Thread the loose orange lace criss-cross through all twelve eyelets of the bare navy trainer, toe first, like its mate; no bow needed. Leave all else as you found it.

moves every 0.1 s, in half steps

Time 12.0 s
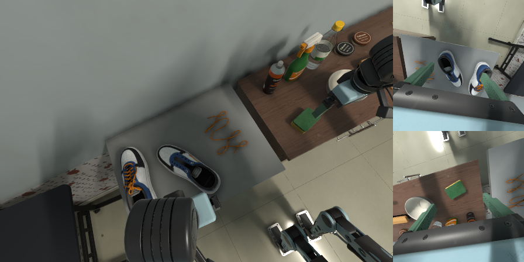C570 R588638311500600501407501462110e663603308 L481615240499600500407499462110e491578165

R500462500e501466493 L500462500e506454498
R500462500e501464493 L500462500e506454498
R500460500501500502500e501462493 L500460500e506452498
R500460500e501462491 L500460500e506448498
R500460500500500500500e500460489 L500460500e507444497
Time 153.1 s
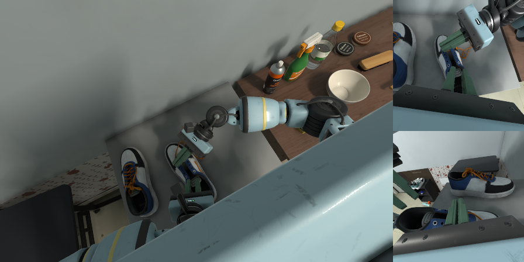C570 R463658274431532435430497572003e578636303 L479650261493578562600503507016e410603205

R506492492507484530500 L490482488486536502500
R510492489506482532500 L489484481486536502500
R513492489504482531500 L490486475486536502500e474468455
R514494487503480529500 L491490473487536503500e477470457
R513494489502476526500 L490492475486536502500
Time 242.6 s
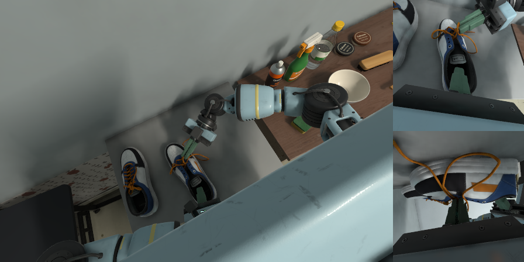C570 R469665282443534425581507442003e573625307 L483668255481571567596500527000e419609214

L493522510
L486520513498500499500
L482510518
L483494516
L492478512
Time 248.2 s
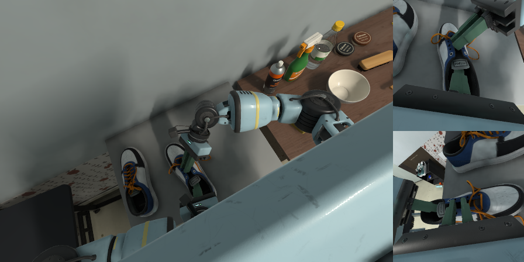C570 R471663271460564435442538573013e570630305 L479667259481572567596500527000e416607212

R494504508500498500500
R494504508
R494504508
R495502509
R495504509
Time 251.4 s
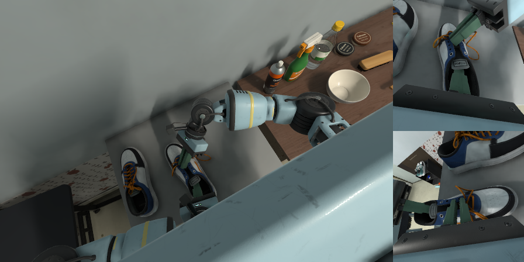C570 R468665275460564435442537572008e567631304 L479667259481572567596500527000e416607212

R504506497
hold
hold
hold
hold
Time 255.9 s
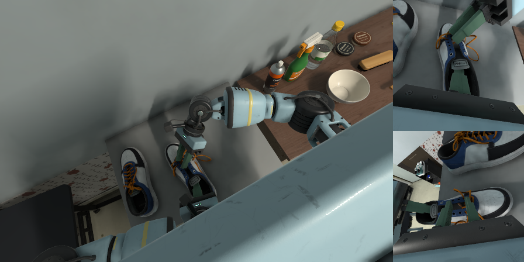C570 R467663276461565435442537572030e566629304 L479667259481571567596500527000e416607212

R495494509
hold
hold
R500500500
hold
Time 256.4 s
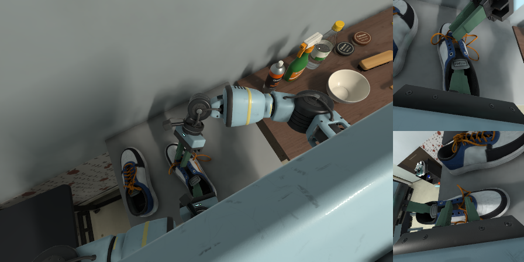C570 R467662277461565435442537572030e565629304 L479667259481572567596500527000e416607212

hold
hold
hold
hold
hold
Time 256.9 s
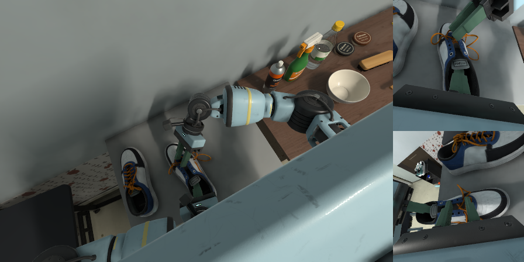C570 R467662277461565435442537572030e565629304 L479667259481572567596500527000e416607212

hold
hold
hold
hold
hold
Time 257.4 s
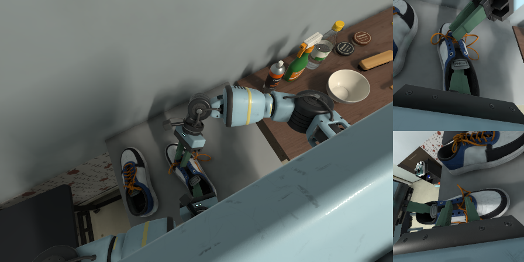C570 R467662277461565435442537572030e565629304 L479667259481572567596500527000e416607212

hold
hold
hold
hold
hold
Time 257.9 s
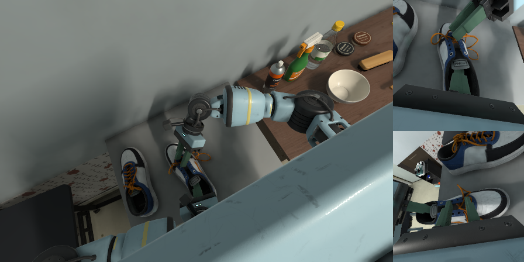C570 R467662277461565435442537572030e565629304 L479667259481572567596500527000e416607212

hold
hold
hold
hold
hold
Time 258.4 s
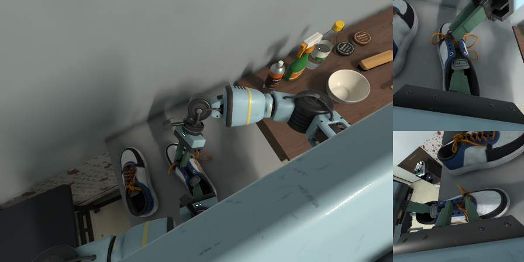C570 R467662277461565435442537572030e565629304 L479667259481572567596500527000e416607212

hold
hold
hold
hold
hold
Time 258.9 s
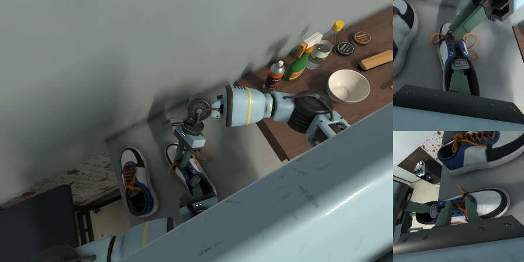C570 R467662277461565435442537572030e565629304 L479667259481572567596500527000e416607212

hold
hold
hold
hold
R506486501524512506486 L501504498
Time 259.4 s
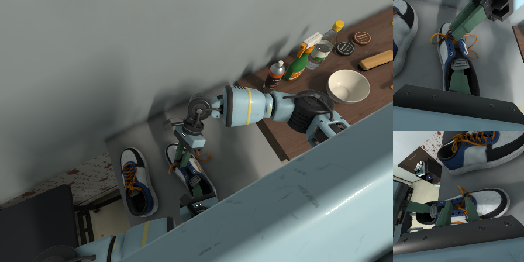C570 R467662277461565435442537572030e565629304 L479667259481572567596500527000e416607212

R512472499547524513500 L502510496
R513466500549524518500 L505512496
R508478502539520516500 L505512496
R505484512527532500500 L501508498
R506488519512554486500
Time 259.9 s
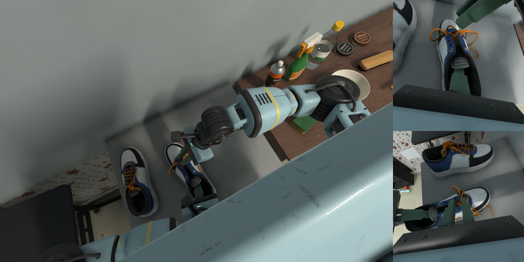C570 R469656278444578473459502591016e576620309 L480670259481572567596500527000e417609212

R504488527503568477500
R504490531499574475500
R504492536499574475500
R504496540499574475500 L500502500
R504498540498574479500
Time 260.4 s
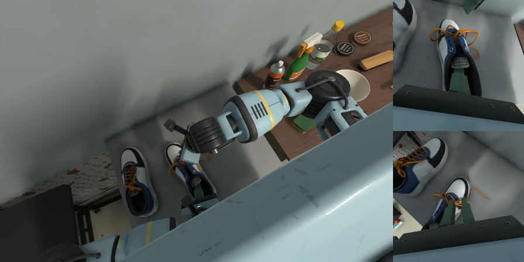C570 R470654288459590511531502595016e567614309 L480670259481572567596500527000e417610212

R503500538496576482500e449482494
R503504538494576486500e456486493
R505508539493576492500
R506512541493576496500
R504516540493578496500 L500500500
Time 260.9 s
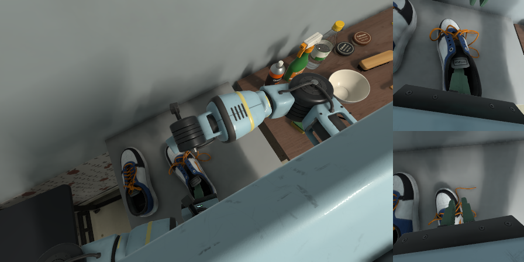C570 R472656299482595526585502552016e556612307 L480670259481572567596500527000e417610212

R502518539493578496500
R502522535493576496500
R502524530493576496500
R502524523495576497500
R500526518496576498500
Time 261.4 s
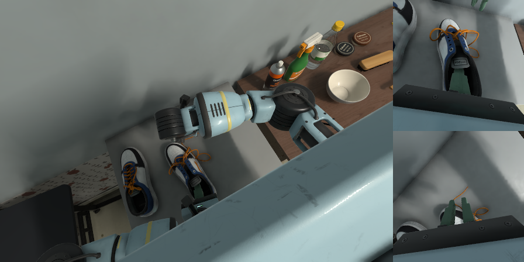C570 R472662307504597525599500483016e547616303 L480670259481572567596500527000e417610212

R497528514497578501500
R495534509499578502500e468500484
R493540505499576502500e468498484
R494538504499564502500
R496538498500548500500
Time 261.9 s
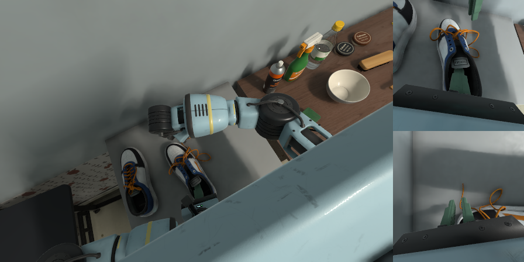C570 R470672309518597516568500426016e539619298 L480670258481572567596500527000e417610212

R497544496500536500500
R496560495500530500500
R496548495502520501500
R497522496
hold
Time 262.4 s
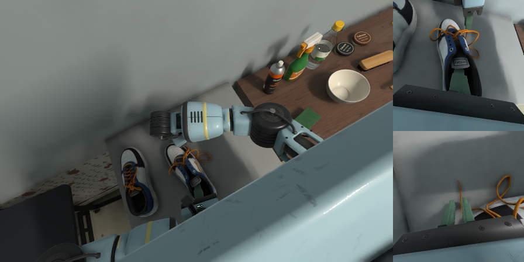C570 R470681308520597513552500415016e535624294 L480670259481572567596500527000e417610212

hold
hold
R502504501500502500500
R504508500501506498500
R505510498501510498500
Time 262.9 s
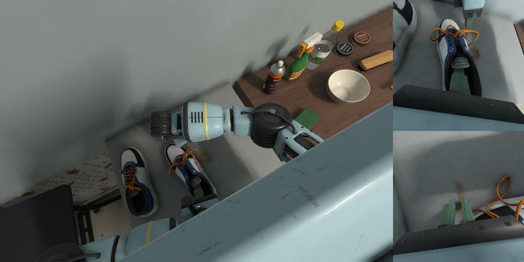C570 R470683308521597513550501413016e536624294 L480670259481572567596500527000e417610212

R506510496502510496500
R505510498502510496500
R503510499501508498500
R501508498501506498500
R501508498
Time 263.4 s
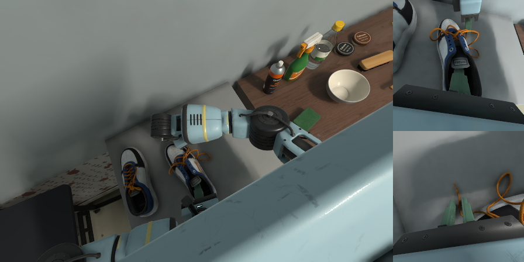C570 R471685307524596512543500410016e535626293 L480670259481572567596500527000e417610212

R500510500
R500510500
R500510500
R500500500
hold
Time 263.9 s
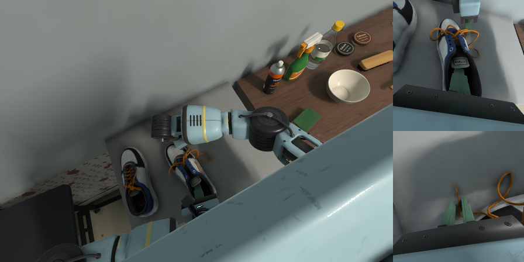C570 R471686307525596512543500410016e534626292 L480670258481572567596500527000e417610212

hold
hold
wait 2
R500500500500500500490
hold
hold
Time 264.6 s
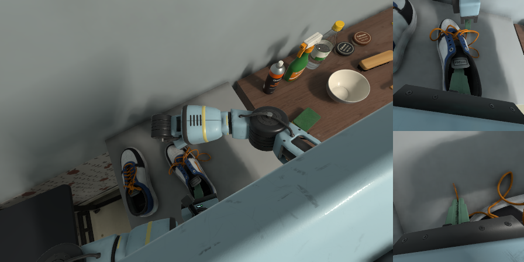C570 R471686307524596512543500410003e534626293 L480670258481572567596500527000e417610212

hold
hold
hold
hold
hold
R498476512502492492500
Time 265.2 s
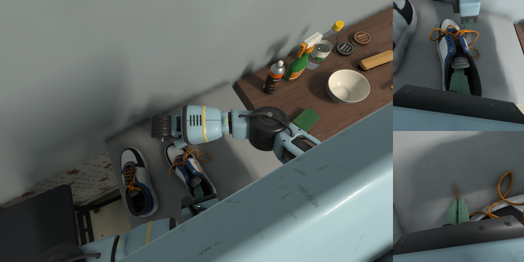C570 R471686307524596512543500410003e534626293 L480670258481572567596500527000e417610212

R498450526506484485500
R498432535511482483500
R502432539513480480500
R505430547515478479500
R507428553516478477500
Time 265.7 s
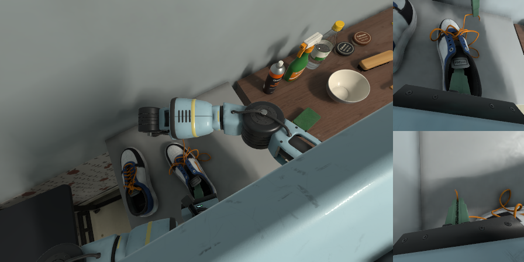C570 R471672315535590524557500418003e528615291 L480670258481572567596500527000e417610212

R510424555518478478500
R512420551517478480500e491440504
R516416547516482481500e498426508
R521410542518486482500e503420508
R523408539517488484500e509414505
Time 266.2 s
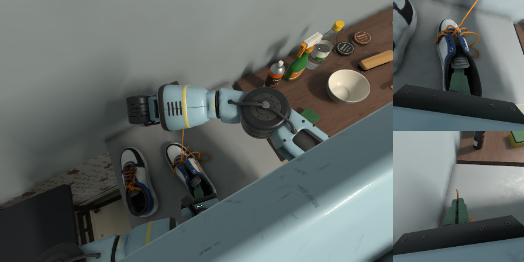C570 R475651329545577545571500430003e526598292 L480670259481572567596500527000e417610212

R526404536517490484500e511412501
R533400533514490485500e518408500
R538404526514492487500e528418503
R542402524512496490500e531420500
R543408522508500493500e533432501
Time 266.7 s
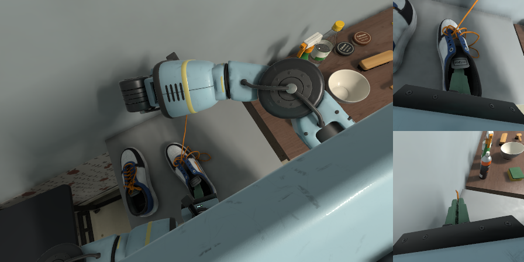C570 R484622338550562560577500436003e532575293 L480670259481572567596500527000e417610212

R536428523505500494500e527454500
R526452524
R511482517501500498500
R503486508
R500500500
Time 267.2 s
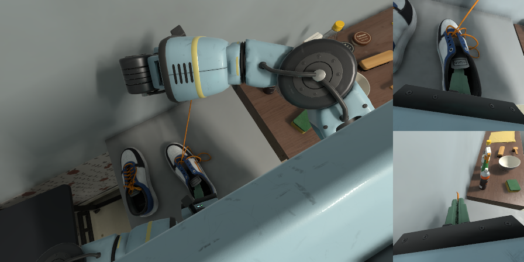C570 R490611343551559562577500436003e537568293 L480670259481572567596500527000e417610213

hold
hold
hold
hold
hold
